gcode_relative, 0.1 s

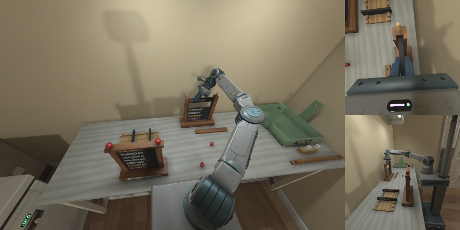R 674 -133 267, 2 53 -85, 100 -4 0, 11. Base. Camera 4 138 800, 70 -10 -71, -14 -99 0

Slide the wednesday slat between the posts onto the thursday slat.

G91 G1 X0.2 Y-0.6 Z-13.9 A0.0 B0.0 C0.0 S0.1
